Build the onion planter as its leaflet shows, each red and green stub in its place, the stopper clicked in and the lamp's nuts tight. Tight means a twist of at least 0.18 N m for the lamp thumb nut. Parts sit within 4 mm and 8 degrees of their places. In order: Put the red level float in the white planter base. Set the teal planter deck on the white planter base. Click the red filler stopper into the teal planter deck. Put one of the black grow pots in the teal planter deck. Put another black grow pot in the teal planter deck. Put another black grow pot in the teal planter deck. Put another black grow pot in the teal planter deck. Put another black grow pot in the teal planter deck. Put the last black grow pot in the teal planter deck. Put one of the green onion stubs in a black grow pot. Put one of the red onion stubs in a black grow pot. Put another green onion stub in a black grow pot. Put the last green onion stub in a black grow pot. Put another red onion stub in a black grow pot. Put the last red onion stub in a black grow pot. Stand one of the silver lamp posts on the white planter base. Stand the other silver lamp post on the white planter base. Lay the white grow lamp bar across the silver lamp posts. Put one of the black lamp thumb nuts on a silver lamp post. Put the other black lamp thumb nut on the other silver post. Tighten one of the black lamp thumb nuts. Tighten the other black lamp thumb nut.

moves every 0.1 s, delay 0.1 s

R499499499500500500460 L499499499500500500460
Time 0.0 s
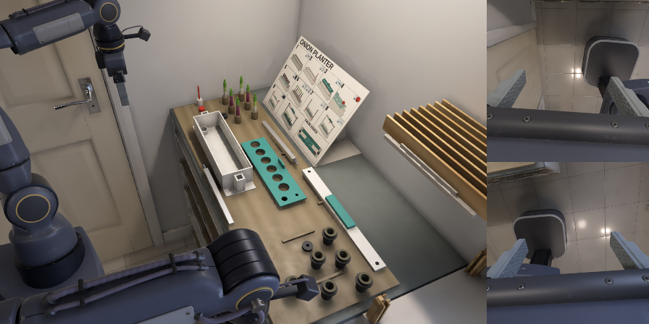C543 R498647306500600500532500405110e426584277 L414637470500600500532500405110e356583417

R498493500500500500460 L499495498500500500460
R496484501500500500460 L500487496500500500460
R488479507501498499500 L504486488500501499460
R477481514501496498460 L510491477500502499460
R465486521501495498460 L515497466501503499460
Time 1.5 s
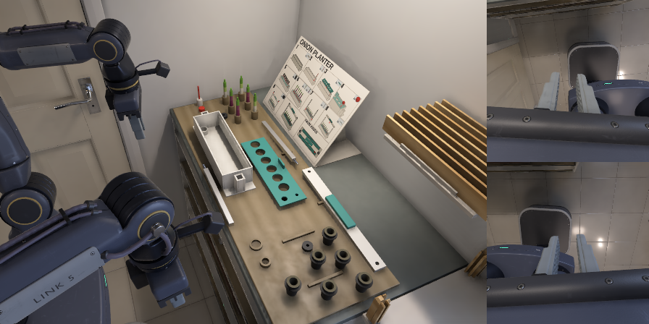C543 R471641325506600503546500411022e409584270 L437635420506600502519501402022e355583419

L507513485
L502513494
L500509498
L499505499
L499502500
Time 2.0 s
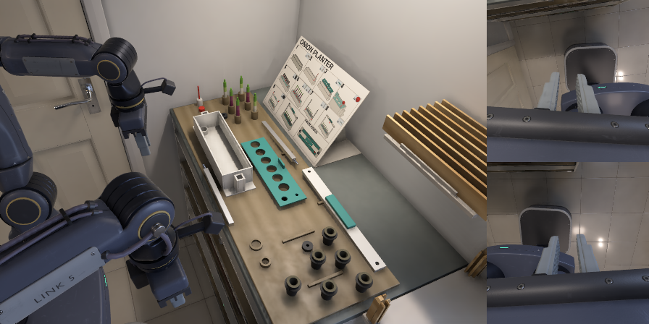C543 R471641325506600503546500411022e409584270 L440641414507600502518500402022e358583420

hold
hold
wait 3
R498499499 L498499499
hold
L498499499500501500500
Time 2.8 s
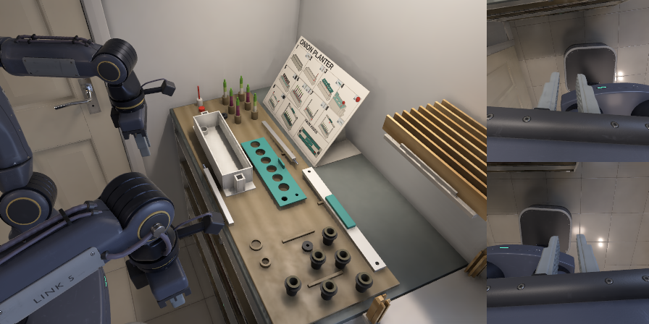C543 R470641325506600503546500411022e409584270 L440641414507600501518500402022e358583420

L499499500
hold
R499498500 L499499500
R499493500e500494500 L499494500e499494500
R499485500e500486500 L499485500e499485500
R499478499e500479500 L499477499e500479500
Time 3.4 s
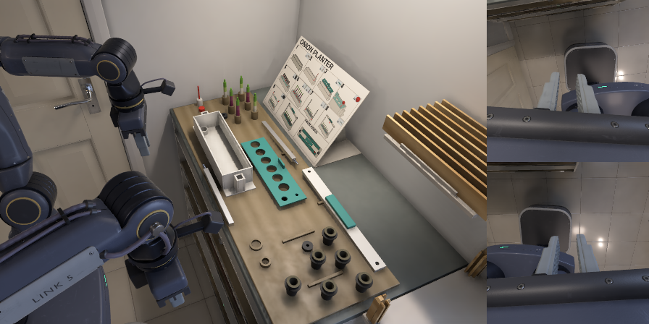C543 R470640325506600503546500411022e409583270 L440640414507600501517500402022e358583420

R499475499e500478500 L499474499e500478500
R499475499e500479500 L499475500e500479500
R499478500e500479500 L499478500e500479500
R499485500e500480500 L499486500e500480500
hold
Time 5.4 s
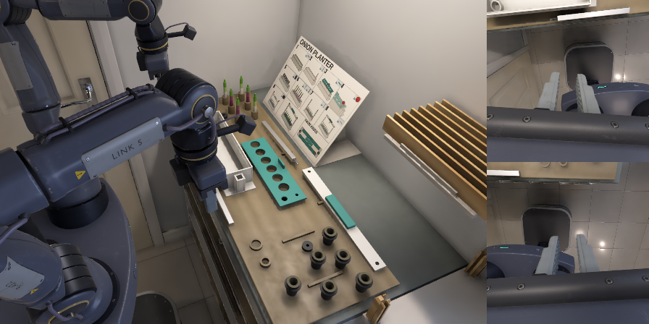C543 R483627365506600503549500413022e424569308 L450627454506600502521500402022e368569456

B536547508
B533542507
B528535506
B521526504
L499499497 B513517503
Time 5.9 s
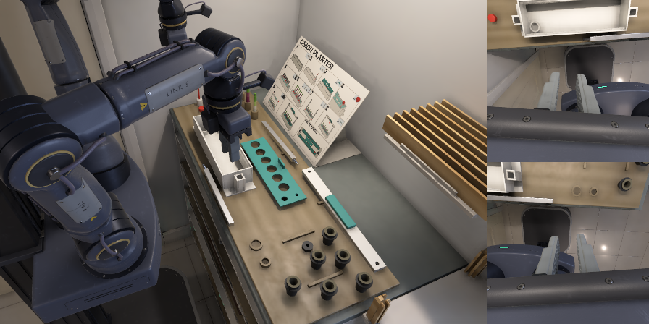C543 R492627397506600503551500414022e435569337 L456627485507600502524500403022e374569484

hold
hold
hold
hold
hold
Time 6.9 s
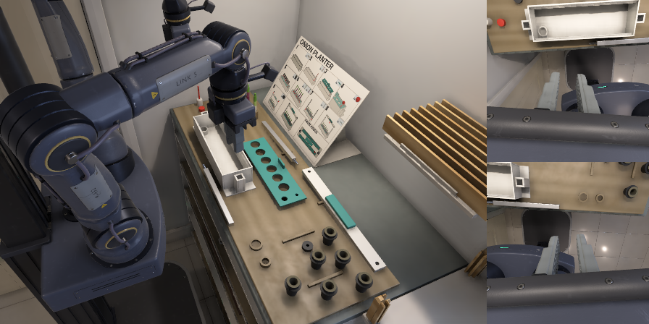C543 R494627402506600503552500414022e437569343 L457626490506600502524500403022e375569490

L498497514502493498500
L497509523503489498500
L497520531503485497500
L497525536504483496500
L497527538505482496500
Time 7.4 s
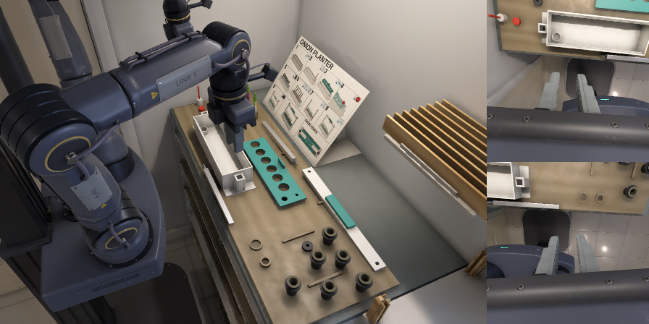C543 R494627402506600503552500414022e437569343 L457630501509599507542503409022e374569489

L497527539505481496500
L497527538504481496500
L496528538505481496500
L496527538505482496500
L497526538505482496500
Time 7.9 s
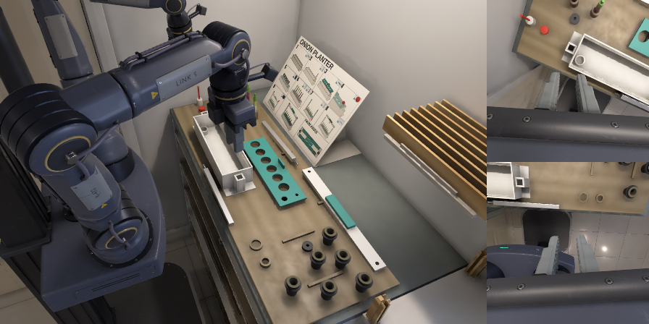C543 R494627402506600503552500414022e437569343 L456645521512597519570506429022e375569489

L497526538505482496500
L496528538505482496500
L496527537504482496500
L496526537505482496500
L496526538505482496500
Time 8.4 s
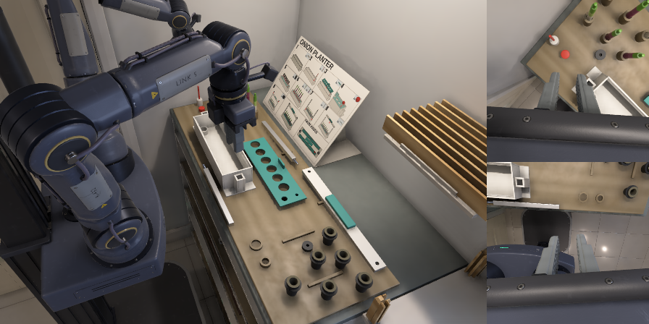C543 R494627402506600503552500414022e437569343 L454659541510595530589504455022e383570495

L496527538505482496500
L496528536505482496500
L497527531504485496500
L497524520503490498500
L498520511502494499500
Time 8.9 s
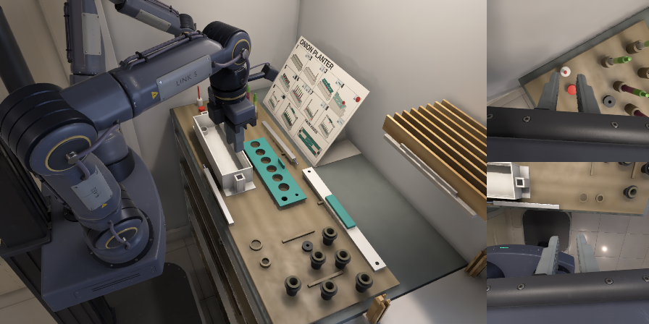C543 R494627402506600503552500414022e437569343 L453674560506592539599501484022e393574504

L499513503
L499508500
L499504499
hold
hold
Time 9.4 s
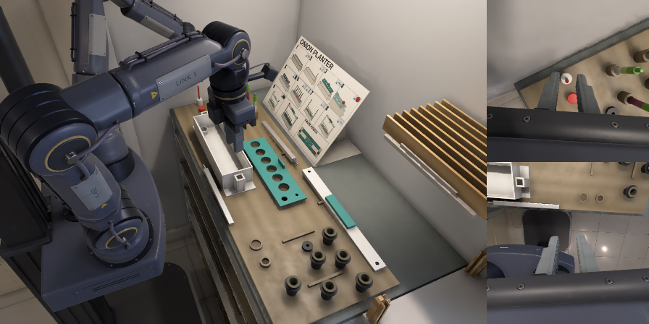C543 R494627402506600503552500414022e437569343 L453680561505591540599500487022e398576507

hold
L500506499
L500513499500500499500
L499518499
L498517499
L499514499
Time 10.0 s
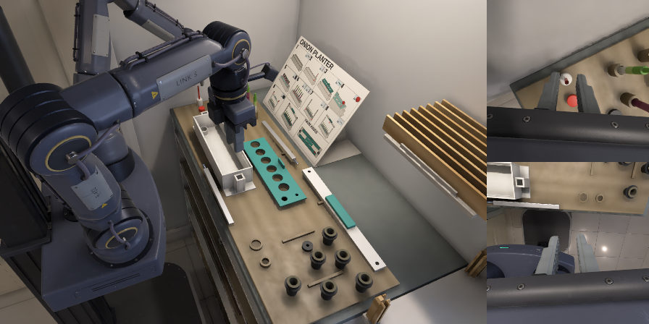C543 R494627402506600503552500414022e437569343 L453685561505591540599500487022e400578509

L500510499
L499507499
L499505499
hold
L500500500
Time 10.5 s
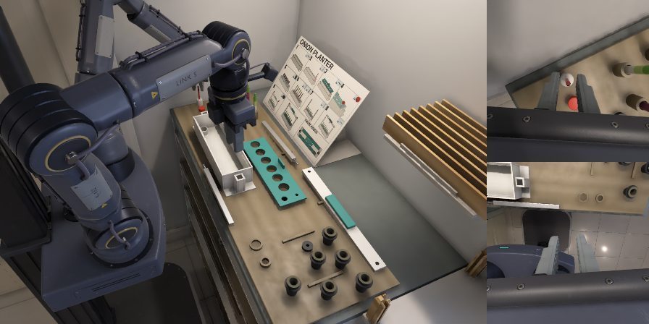C543 R494627402506600503552500414022e437569343 L453690561505591540599500487022e403579511

hold
hold
L499499499500500500478
hold
hold
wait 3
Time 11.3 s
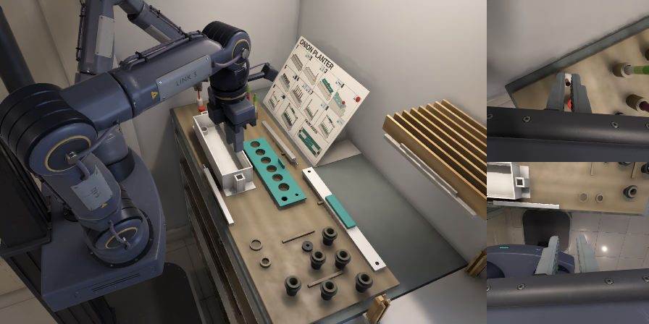C543 R494627402506600503552500414022e437569343 L453690561505591540599500487005e403579511

hold
hold
L500490498
L500481496500501500500
L502474486500504500500
L504473475500508500500
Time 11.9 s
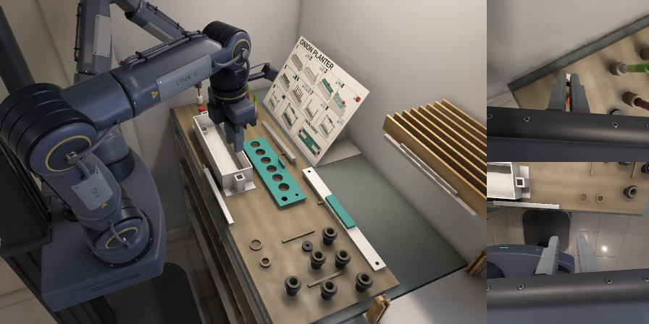C543 R494627402506600503552500414022e437569343 L453685560506591540599500486005e401578509

L507476463500512500500
L508480455500515500500
L509482450500516500500
L509482450500516500500
L509482451500515500500
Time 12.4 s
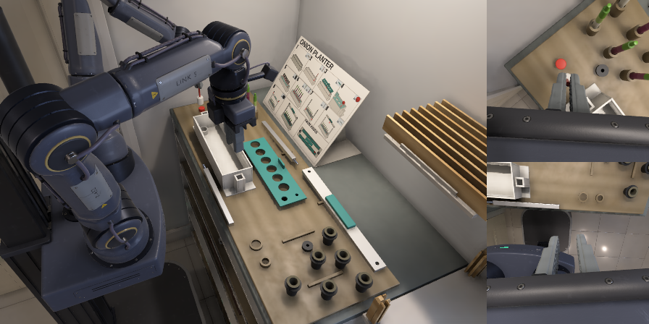C543 R494627402506600503552500414022e437569343 L457674539516591538593500463005e391572500

L509483451500515500500
L508485456499514500500
L507489462499513500500
L505498474500509500500
L502506484500505500500
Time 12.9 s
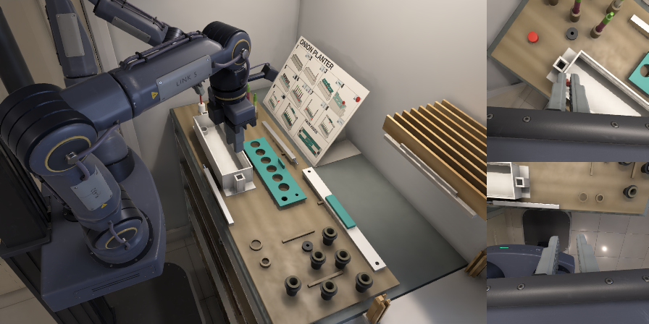C543 R494627402506600503552500414022e437569343 L461667517524591533581500441005e383569493

L501509492
L500507498
L499504500
hold
hold
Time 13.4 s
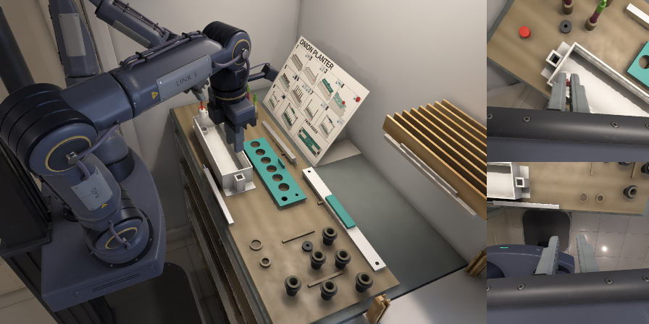C543 R494627402506600503552500414022e437569343 L462670514525591532579500439005e385569494

hold
L498508499
L498516499
L498521500
L499522500
L499523499
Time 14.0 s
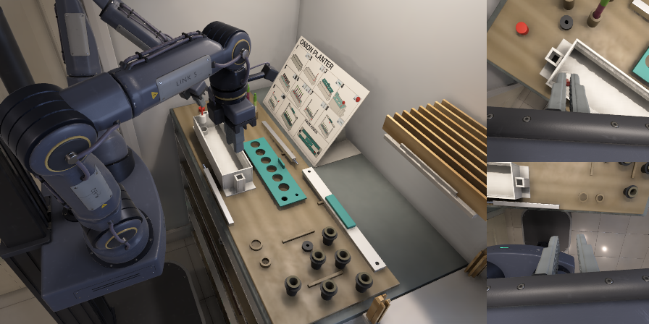C543 R494627402506600503552500414022e437569343 L462677514525591532579500439005e389570496

L499521499e518506512
L499519500e515506511
L499515500
L499511499
L499507499
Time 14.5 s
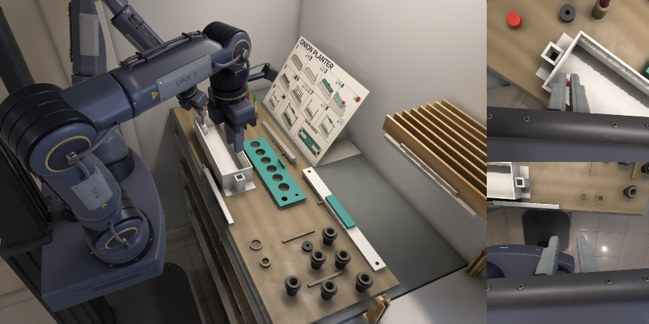C543 R494627402506600503552500414022e437569343 L462688514525591532579500439005e398573501

hold
hold
hold
L499500500500500501514
L499500500500500501511
hold
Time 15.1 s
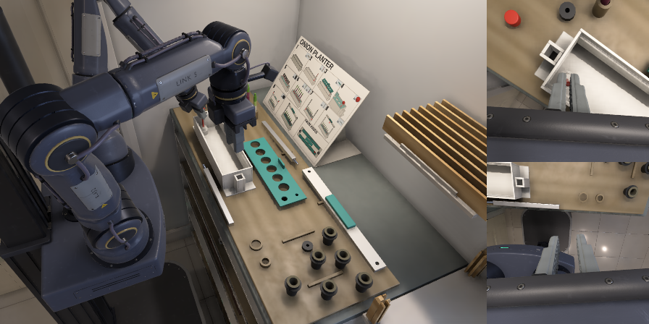C543 R494627402506600503552500414022e437569343 L462689514525591532579500439005e399573502

hold
R499498500 L499498499
R500493501500499500500 L499490499
R501490504500497500500 L499480499
R504499511500492500500 L500468500
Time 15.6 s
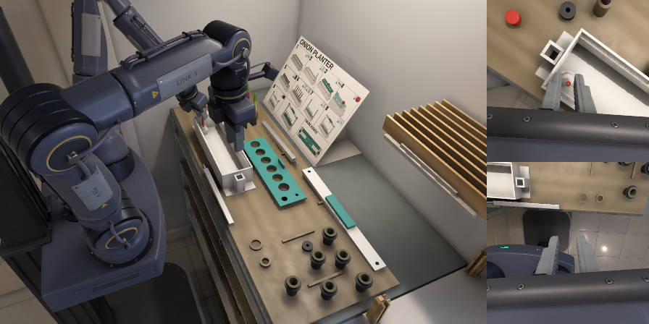C543 R494626402506600503552500415022e437569343 L461688514524592532579501439016e398573501

R509512519499488500500 L499460501500501500500
R513523526499484500500 L499453501498502502500
R515529531499481500500 L499448501495503504540
R515531531499480500500 L499448500493503506540
R516531531499481500500 L498448499493504507540
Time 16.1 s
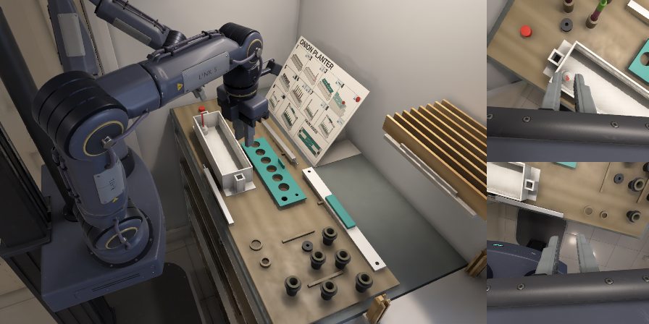C543 R500633413504600503570499429022e447569351 L461666514523593529578501437016e382569494

R516531531500481500500 L498447499493504507540
R515531531500481500500 L498448500493504506540
R515531531500480500500 L497447501493504506540
R516531531499480500500 L497446501493504507540
R516531531499481500500 L498447501493504507540
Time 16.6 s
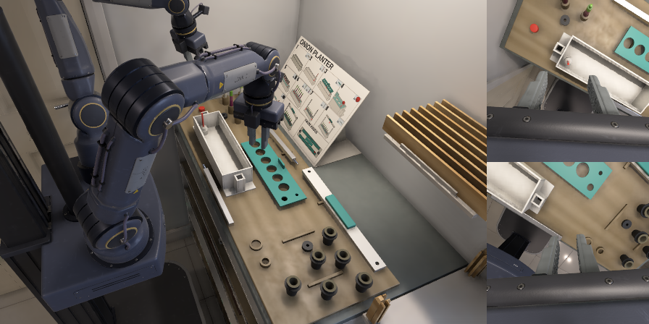C543 R508649430502600503591499458022e464572365 L461639514514598515573501431057e377569490

R516531531500480500500 L498448500493504507539
R516531531500480500500 L497451500494504506500
R515530530499481500500 L498457500495503506500
R515531531499481500500 L498467501496502505500
R516531531500480500500 L499478501497501503500
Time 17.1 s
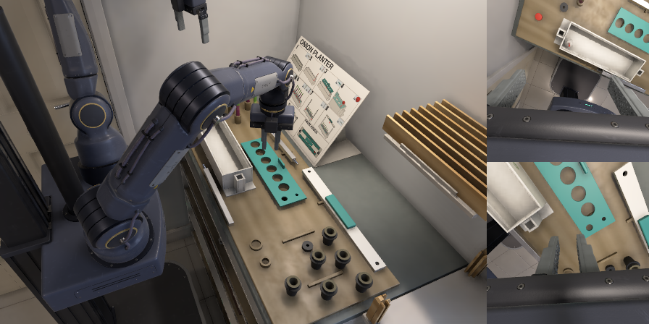C543 R517666446500600501600500492022e479582381 L460613515504600503567500426110e383569493

R516531530500481500500 L499487500499500502500
R515530529500481499500 L499493499
R515532529500481499500 L499497499500500501500
R513530526500484500500
R509528518500489500500
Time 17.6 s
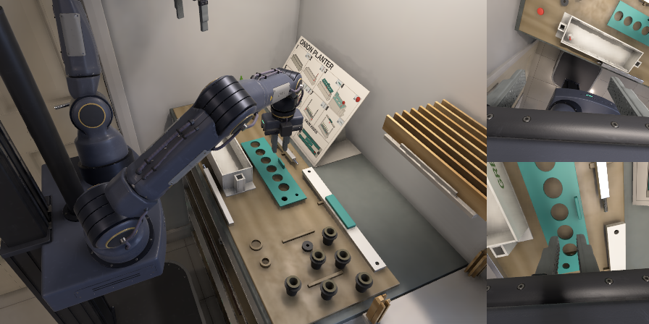C543 R526683462500600500596500528022e490598397 L460606515500600500566500425110e387570495

R504521508500494499500
R502515502
R501509500 L499499499
R500504499
hold
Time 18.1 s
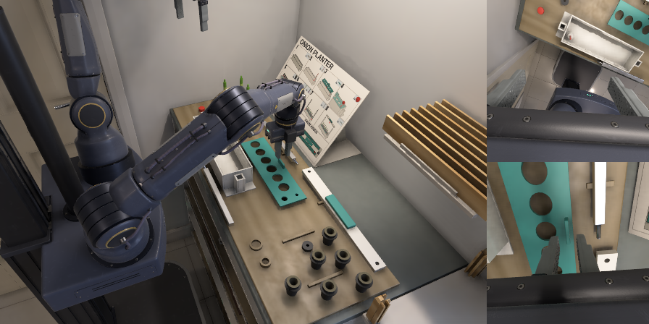C543 R529694468500600499592500538022e493607404 L460606515500600500566500425110e387570495

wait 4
L499499498
hold
hold
R499508499
R499516499501499500500
R499518499
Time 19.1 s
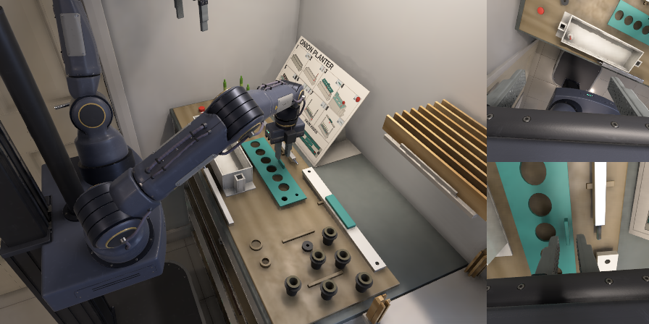C543 R529695468500600500592500538022e494607404 L460606515500600500566500425110e387570495

R499513499
R499510499 L499499498
R499508499
hold
hold
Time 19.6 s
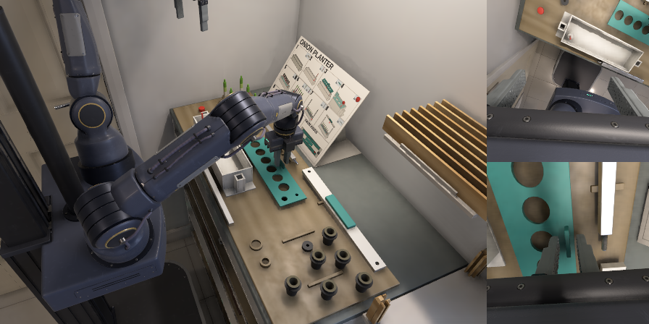C543 R529702468500600500592500539022e495610405 L460606515500600500566500425110e387570495

hold
hold
R499499499500500500478
hold
hold
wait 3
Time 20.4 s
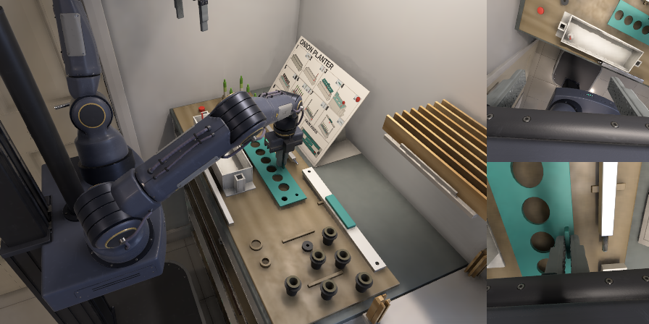C543 R529703468500600500592500539005e495610405 L460606515500600500566500425110e387570495

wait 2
R500489499
R500476499
R499460499
R498451499
R498449500500502500500
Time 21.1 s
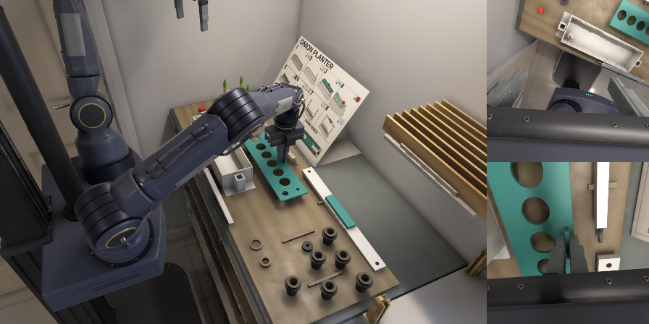C543 R529694468500600500592500539005e493606403 L460606515500600500566500425110e387570495

R496455500500506500500
R492471500499511500500
R489482501499516500500
R487492502500519500500
R486495502500520500500
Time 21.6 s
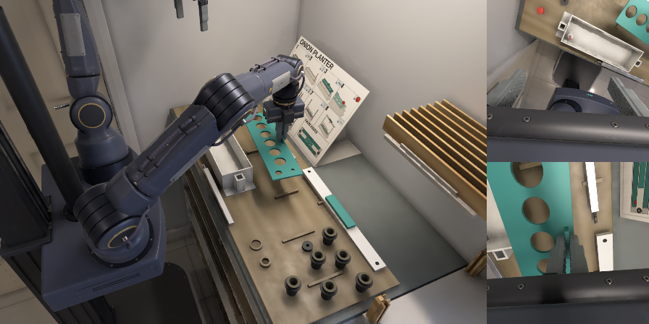C543 R526675468501600499597500525005e488598402 L460606515500600500566500425110e387570495

R486498501500519501500
R486499501500519501500
R487499501500519500500
R487499502500520500500
R486498502500520500500e496496502
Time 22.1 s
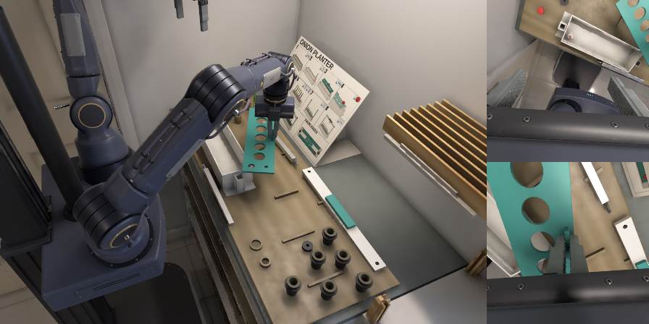C543 R519674470500600499599500489005e484594403 L460606515500600500566500425110e387570495

R487499501500519501500e496497501
R487499501500519501500e494496502
R487499502500519500500
R486498502500519500500
R486499502500520500500
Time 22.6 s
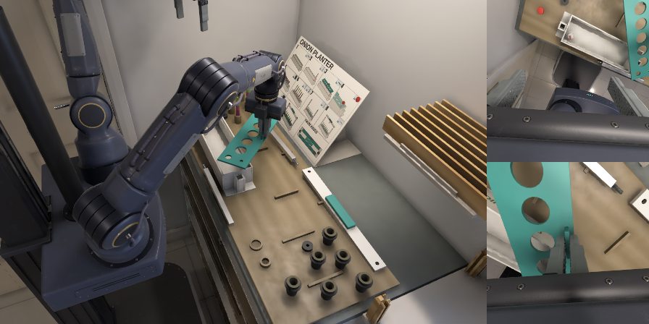C543 R513674471500600499589500455005e481591404 L460606515500600500566500425110e387570495

R487499501500520500500
R486499501500519500500
R486499501501519500500
R486498502501519500500
R487498502500519500500
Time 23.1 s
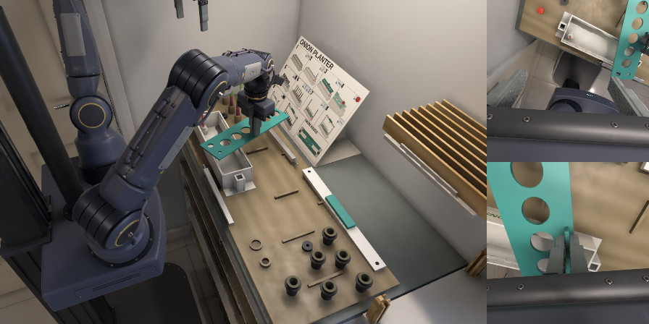C543 R506675473500600500567500426005e476588406 L460606515500600500566500425110e387570495

R487499502500519500500
R487499501500520500500
R487498501500519500500
R487499501500519500500
R486499502501520501500
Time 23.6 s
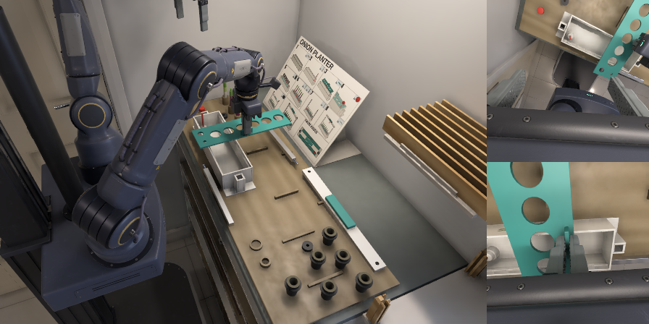C543 R499674474500600499537499407005e470585408 L460606515500600500566500425110e387570495

R486499502501519500500
R487499501500519500500
R486499501500519500500
R487498502500519500500
R487498502500520500500
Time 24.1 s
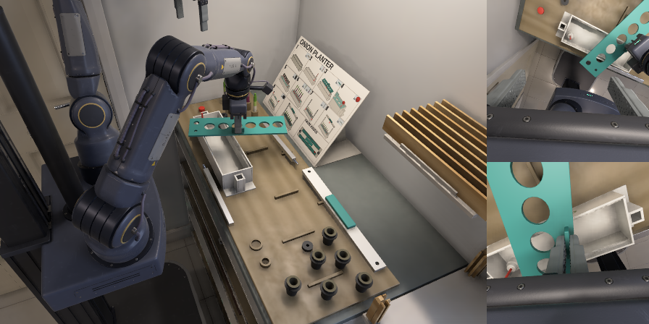C543 R492675476500600500502500400005e465583410 L460606515500600500566500425110e387570495

R486499502500520500500
R487499501501519500500
R486499501501519500500
R487498501500519500500
R487499501500520500500
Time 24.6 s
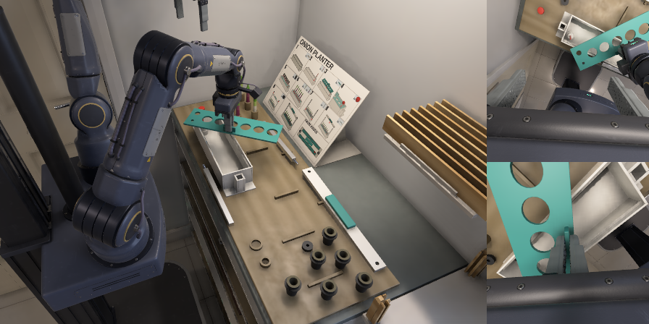C543 R486674478500600500467500406005e459581412 L460606515500600500566500425110e387570495

R487499501500519500500
R486499502501519499500
R487499502501519499500
R487498502501519500500
R487499501500519500500
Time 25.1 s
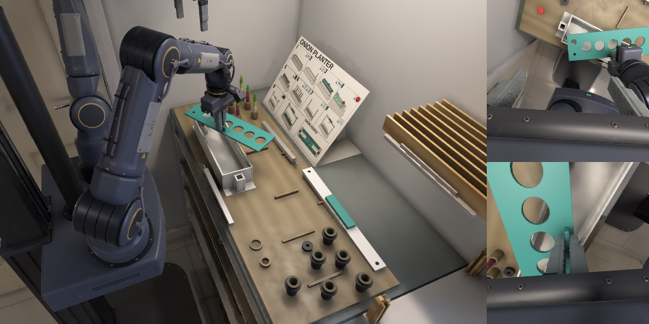C543 R479674479500600500436500424005e452580414 L460606515500600500566500425110e387570495

R487499501500519499500
R486500501500520499500
R487501502501519499500
R489506501501516500500
R491510500500513500500
